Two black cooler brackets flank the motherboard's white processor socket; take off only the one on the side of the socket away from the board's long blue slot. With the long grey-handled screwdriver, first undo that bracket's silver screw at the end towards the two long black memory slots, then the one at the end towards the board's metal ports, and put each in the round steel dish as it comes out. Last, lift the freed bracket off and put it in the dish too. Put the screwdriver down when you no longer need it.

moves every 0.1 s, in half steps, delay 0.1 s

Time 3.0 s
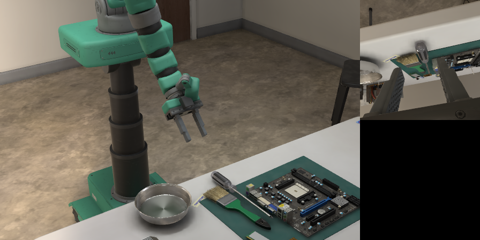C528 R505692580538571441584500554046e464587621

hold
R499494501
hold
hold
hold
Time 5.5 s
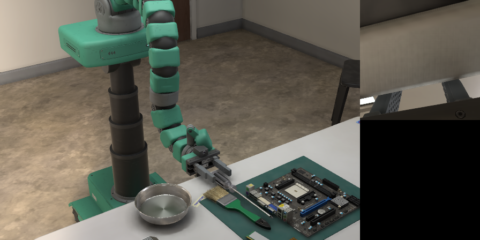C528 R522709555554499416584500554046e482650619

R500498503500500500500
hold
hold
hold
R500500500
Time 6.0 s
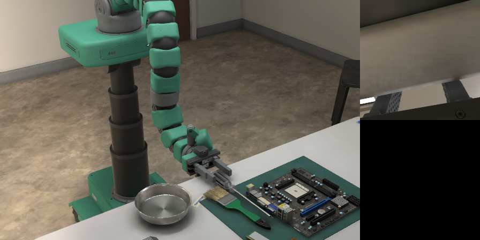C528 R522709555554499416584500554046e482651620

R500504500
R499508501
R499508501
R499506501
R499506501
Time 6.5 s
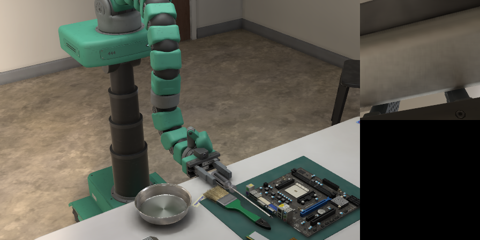C528 R522711555554499416584500554046e483653620

R499506501
R500508500
R500498500
hold
hold
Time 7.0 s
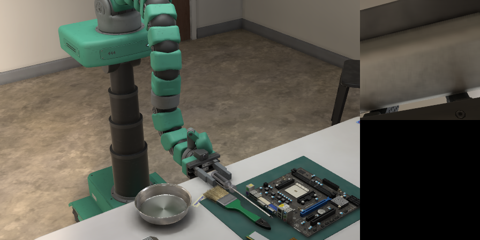C528 R522712555553500416584500553046e483653620

hold
hold
hold
R499496501500500500460
R499496501500500500460
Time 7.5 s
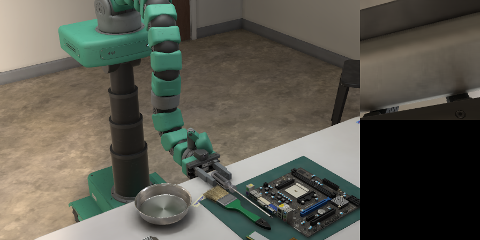C528 R522712555554499416584500554046e483654620

R499496501499500499460
R501496501499500499463
hold
R500496500
hold
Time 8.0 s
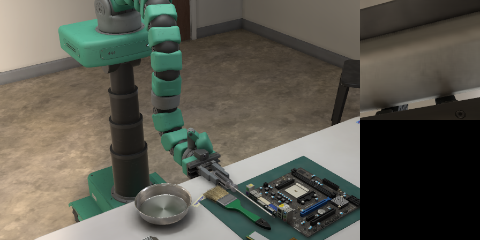C528 R523712555554499416584500554027e483654620

hold
hold
hold
R497472503
R497448506501500501500
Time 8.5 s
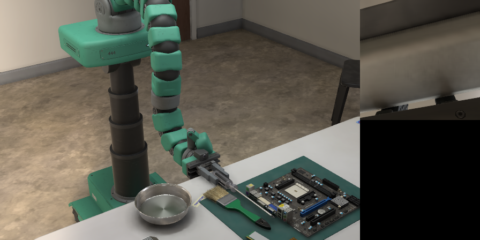C528 R522712555554499416584500554027e483654620

R499430510506500506500
R504420513510498507500
R507420518516498510500
R510422518519498512500e466378495
R513424521521498515500
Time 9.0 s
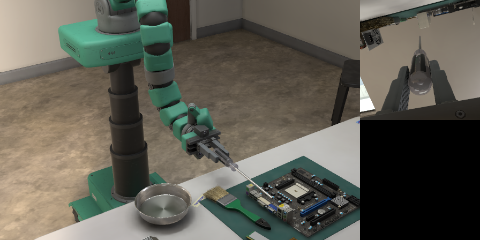C528 R523694559553511416584500554027e477631617

R519422518524498515500
R520420517526498517500
R523418514530498515500
R526418517537500511500
R530422515540504508500
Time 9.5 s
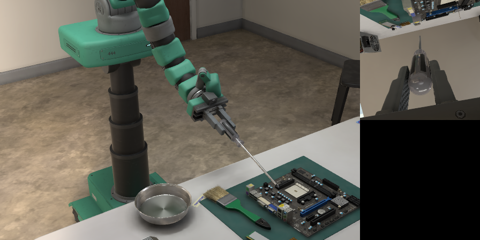C528 R528674563551538423584498555027e473597620

R531424514540506505500
R536430512540508505500
R538434509540512505500
R538448509537512505500
R534460505528510505500
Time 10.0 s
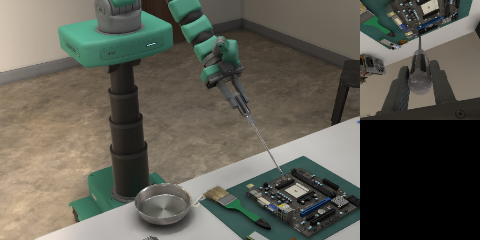C528 R537657566543567439588484545027e480566628

R530468504524508504500
R530470504523508502500
R530476504523510502500
R531482505523510505500e543496511
R534486505526510505500
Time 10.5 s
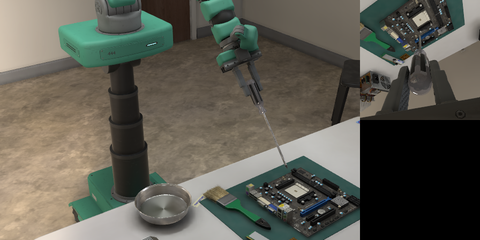C528 R545650567534581453592479532027e499556636

R538484501528512508500
R542486499530514509500e525520463
R541488498527516509500e523524456
R535496492524516509500e525540451
R531502488521514510500e526552453
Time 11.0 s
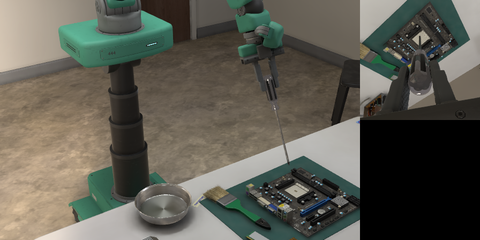C528 R556648568521594472597482515027e507560630

R527516484520514508500e532564453
R517526483516512507500e526570459
R511528486510508507500
R505518489
R503508497501500501500
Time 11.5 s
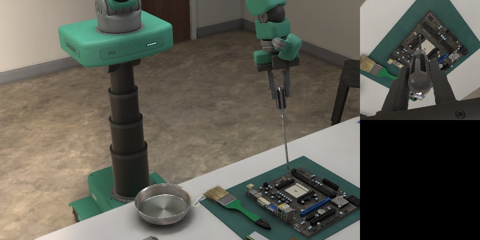C528 R562654564512598485599488503027e514577619

hold
hold
hold
R500500497504542493500
R503502494510584487500
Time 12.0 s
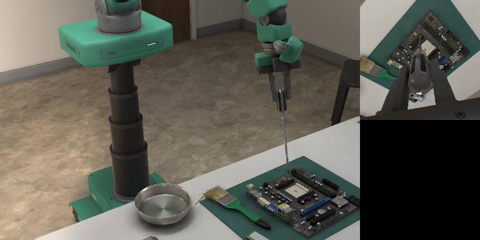C528 R562654564512598485599488500027e514579618

R501504493512602484500
R501504493512604484500
R500502494511592486500
R501500496507570490500
R500496497504540496500
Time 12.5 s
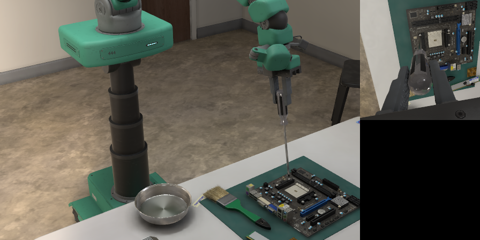C528 R563656562512598485560481422027e518582618

R500496500501514499500
R497496500
hold
hold
hold
hold
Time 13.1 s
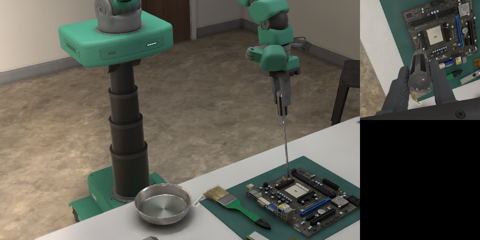C528 R563656561512598485550481416027e519584619

R497496503
hold
hold
R501494501
hold
hold
